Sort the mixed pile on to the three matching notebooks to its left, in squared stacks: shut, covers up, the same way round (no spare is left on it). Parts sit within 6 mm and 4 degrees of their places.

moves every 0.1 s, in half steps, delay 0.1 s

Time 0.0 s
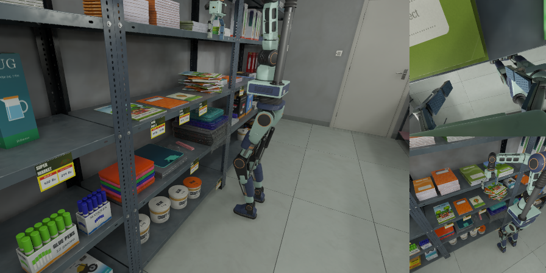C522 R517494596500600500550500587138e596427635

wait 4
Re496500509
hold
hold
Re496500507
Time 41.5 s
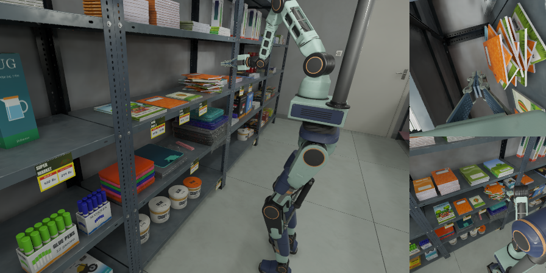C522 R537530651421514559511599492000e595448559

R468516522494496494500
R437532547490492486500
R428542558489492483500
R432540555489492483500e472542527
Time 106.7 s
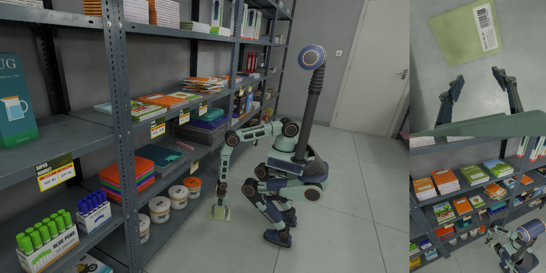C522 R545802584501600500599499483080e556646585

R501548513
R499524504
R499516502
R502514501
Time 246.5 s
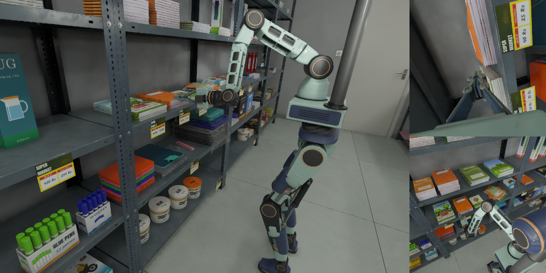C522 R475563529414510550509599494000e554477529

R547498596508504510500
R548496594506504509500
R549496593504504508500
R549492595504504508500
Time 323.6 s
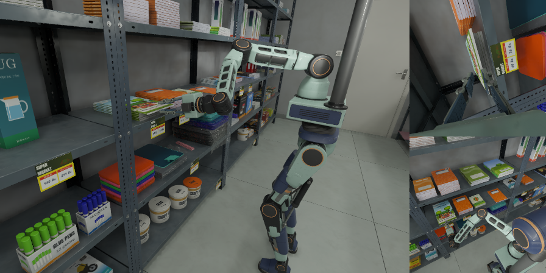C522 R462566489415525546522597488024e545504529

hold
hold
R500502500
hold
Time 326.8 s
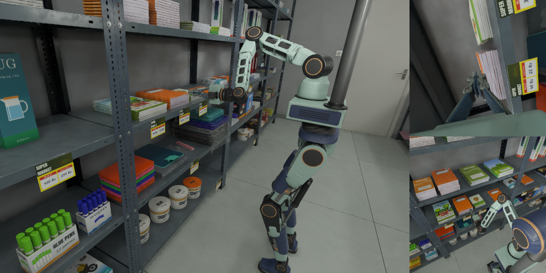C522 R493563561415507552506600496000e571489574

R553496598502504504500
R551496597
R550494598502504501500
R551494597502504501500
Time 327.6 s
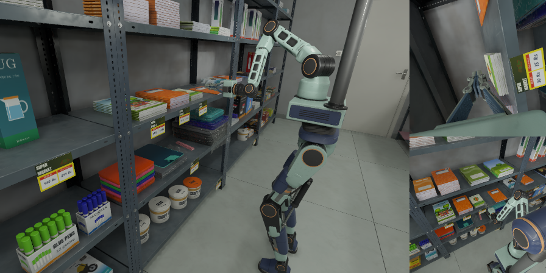C522 R514561602417505556504600497000e599477588

R553490598498504496500
R552490599496504495500
R552490599498504496500
R553490598498502496500
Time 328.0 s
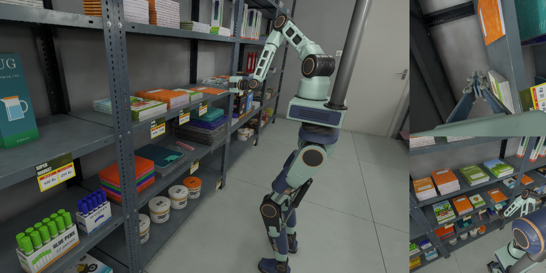C522 R526558626419509558507600495000e613470589

R551490597496502495500
R551490597497504493500
R551490597498504496500
R550490591498504496500
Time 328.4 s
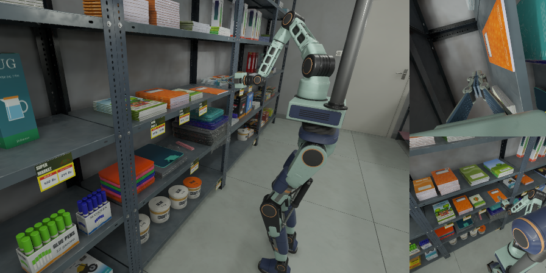C522 R536556645420512559510599493000e623466589

R532494557
hold
R498500499
hold
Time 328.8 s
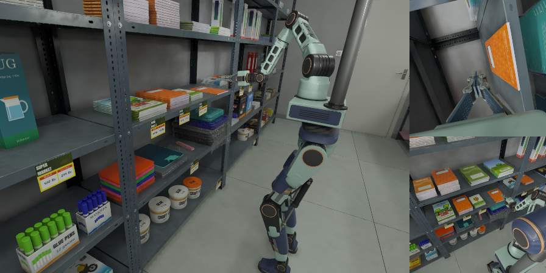C522 R540555652421514559511599492000e626466589

R495504504498502499500
R466522526493510493500
R436538549487520484500
R421548560483526482500
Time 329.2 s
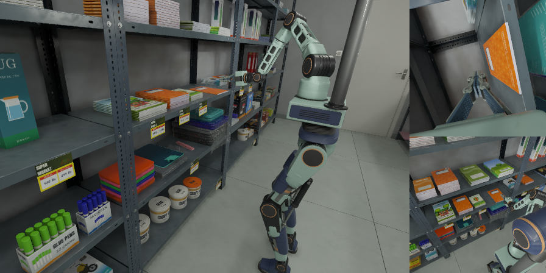C522 R533560658426521564516598486000e619467589

R421548560482526483500
R422550559481526482500
R428550553481524482500
R445550535486516488500
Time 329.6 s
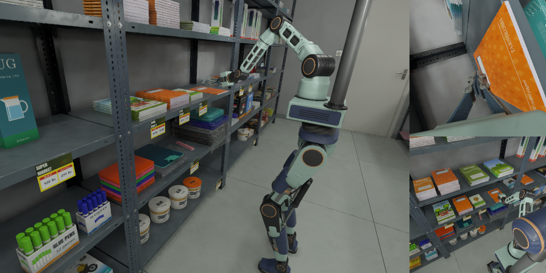C522 R516571671443539572524592470000e600474587

R470548516493510496500
R506530492
R530512469
R542510458
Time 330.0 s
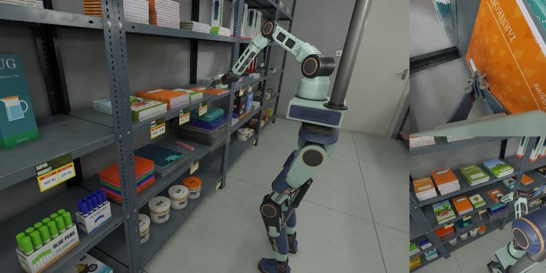C522 R515577670446541574524591467000e595477587

R540510462
R524510478
hold
hold
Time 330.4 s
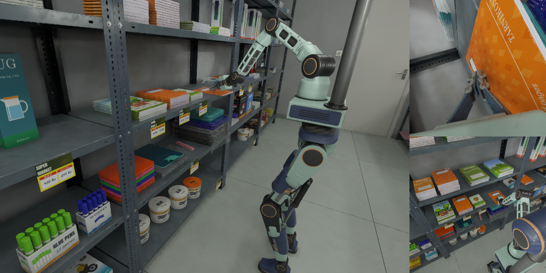C522 R521577665446541574524591467000e598474586

R501484498497500498500
R508464496498498499524
R537464481507488504500e543470500
R569486465515478510500
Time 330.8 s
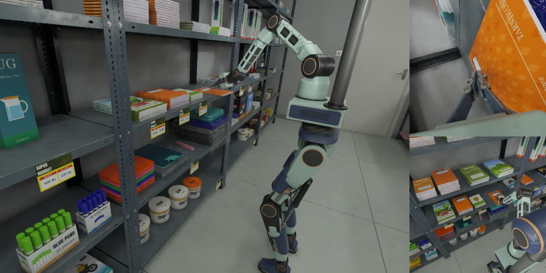C522 R524571663443539572525592469012e603469585

R582500456517474514500
R580500452516472516500
R577498450515472517500
R581502451514472519500
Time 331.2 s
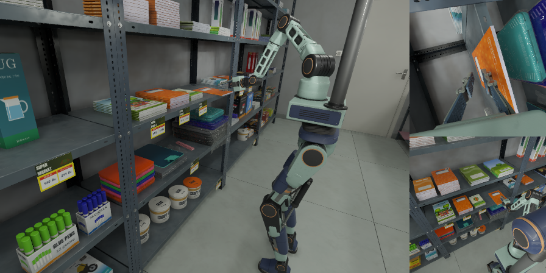C522 R542571653427524564519597485024e621471592

R576508455514472522500
R567520461514476522500
R541544474514484522500
R510560492513492521500
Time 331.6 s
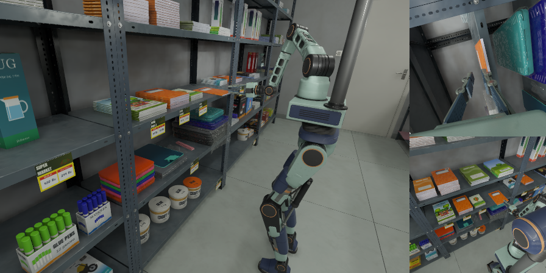C522 R555575645415506552505600497024e634485599

R482544509
R467514521502500504500
R457500524
R459500526
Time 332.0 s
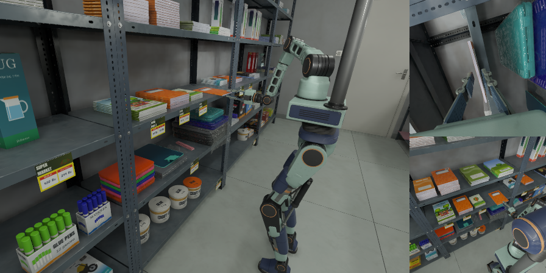C522 R548581649414499551500600500024e632496603

R476500515
R493500503
hold
R500500500500500500476
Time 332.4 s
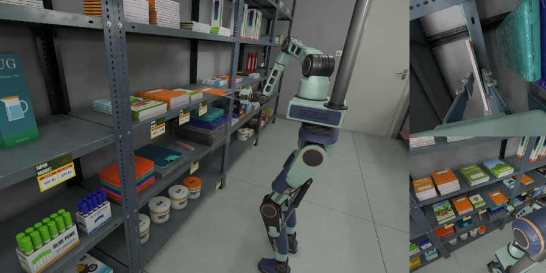C522 R546581650414500551500600500024e630496603

hold
R500502500
hold
hold
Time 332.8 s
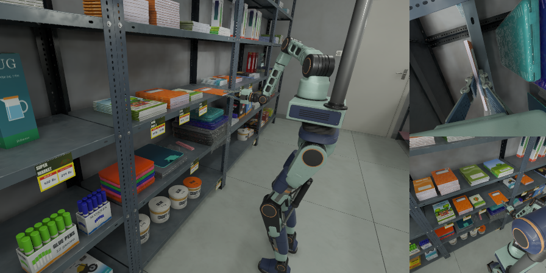C522 R546581650414500551500600500007e630497603

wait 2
R502496501
R500492500
R500476500502500501500e496482495
R500462500502500504500e496472492
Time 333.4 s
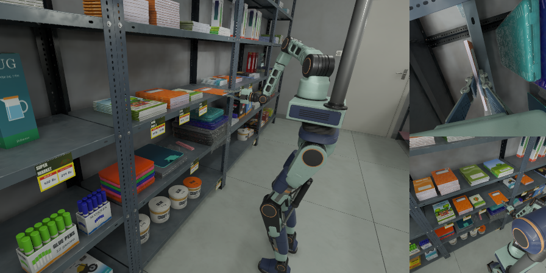C522 R546580651414500551500600500006e630494602

R500468500e499480494
R501488498e503496499
R500498500
hold
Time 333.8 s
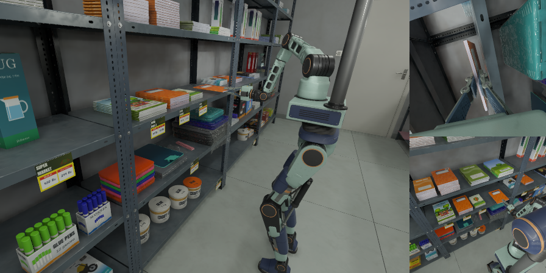C522 R546575650414499551499600500006e630491601

R496496495
R477482466
R455468431500500500500
R444464415499498497500
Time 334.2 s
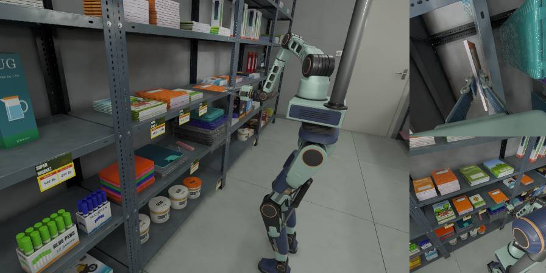C522 R543573646414499552499600500006e627488600

R444462415498498496500
R446464416
R446464416498498499500
R444466415498496499500
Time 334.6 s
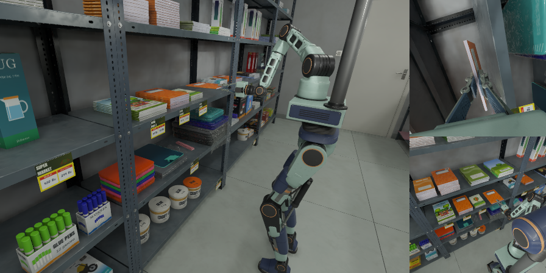C522 R531565627415504552503600498006e619478595

R444468415
R444474415500498500500
R442478413
R444482415e441496480
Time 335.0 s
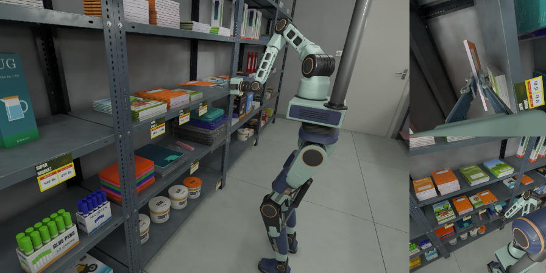C522 R519559608415506552505600497006e609474591

R442486413501496503500e438506481
R442492411
R443496412502498504500
R444500415503498507500
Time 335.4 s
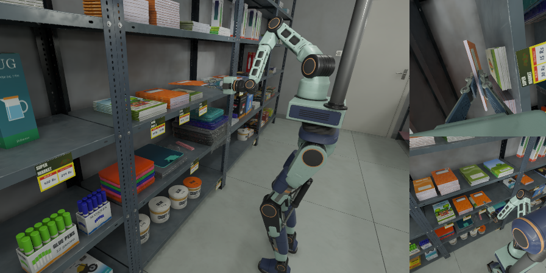C522 R506557589414506551505600497006e595477586

R443506412
R443508412501496506500
R442508411503496507500
R444510415504498505500
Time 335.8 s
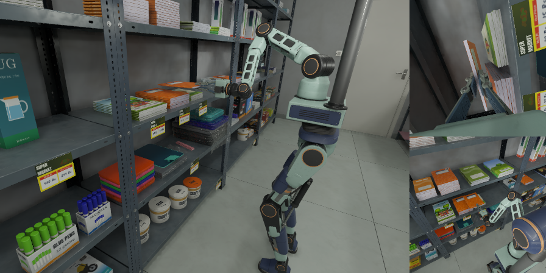C522 R494558570414503550502600498006e578487580

R445512413504498505500
R447516417503498507500
R452520427
R471530457
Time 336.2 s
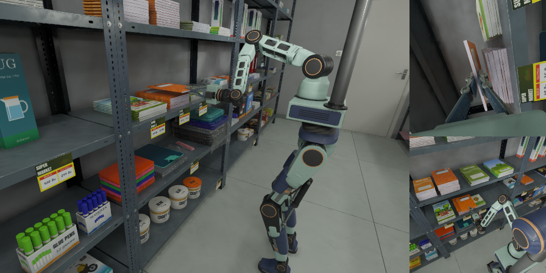C522 R482562551413498550499600501006e564498570

R491536484500500500517
R501526498
R500508500
hold
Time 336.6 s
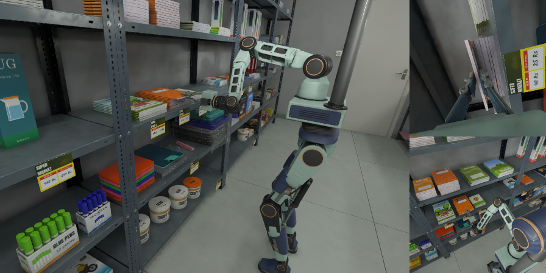C522 R479567547414498550498600501022e561503568

R507500497
R540500476498500499500
R567498461496500495500
R548490472491500484500
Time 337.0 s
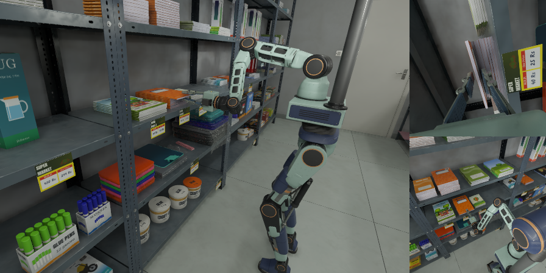C522 R485567544413500550499600500024e561503568

R511480495486502474500
R491474506482500469500
R491474503483498472500
R496482502491500482500
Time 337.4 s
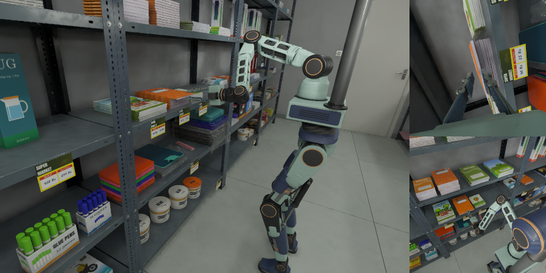C522 R488563543416521549518598489024e569489573

R500494500497500493500
hold
R500500500
hold
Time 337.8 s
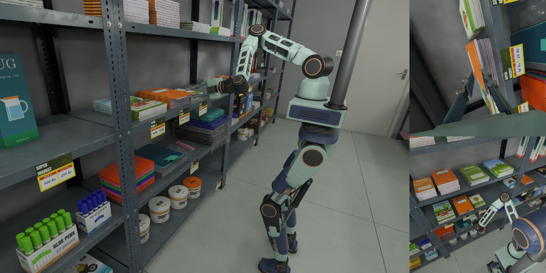C522 R487561543417527548524596487024e571487573

R497502501
R493502503
R483500508
R474500514
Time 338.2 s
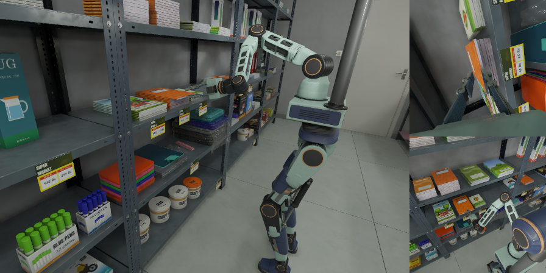C522 R485562543417527549524596487024e571487573

R470500516e504504508
R468500519
R469500518
R473498516
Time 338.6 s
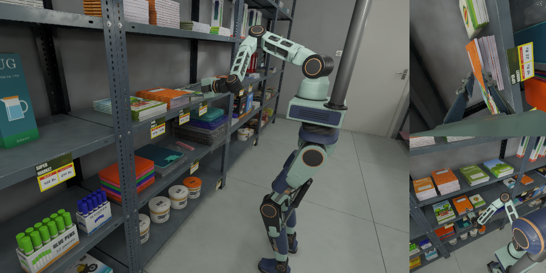C522 R479562547417527549524596486024e571488574

R483498511
hold
hold
hold
R535488480
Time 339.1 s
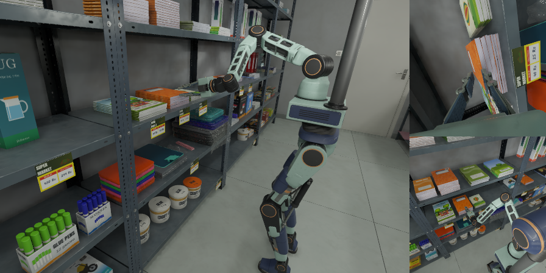C522 R477562548417527548524596486024e571488574

R570474460
R578464456e509474497
R570460460500500500540e511474495
R565460464500500500540e508472491
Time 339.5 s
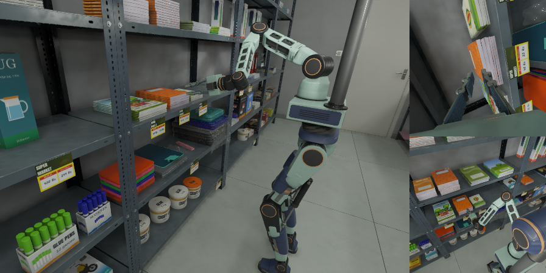C522 R490556541417527548524596486024e574482573

R566458462500502500540e506472487
R565458464500502500540e503474485
R559462465500500500540e502464475
R536476478500500500540e501472477
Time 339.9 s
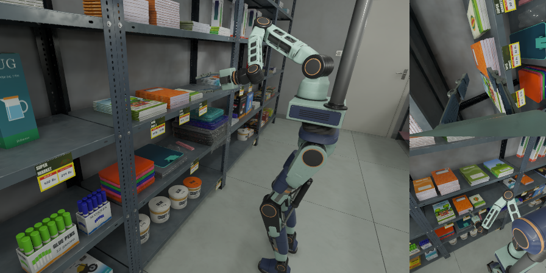C522 R504546533417528548524596486067e575475570

R512492493500502500540e499490487
R500500500500502500540
R500500500502500501535
hold
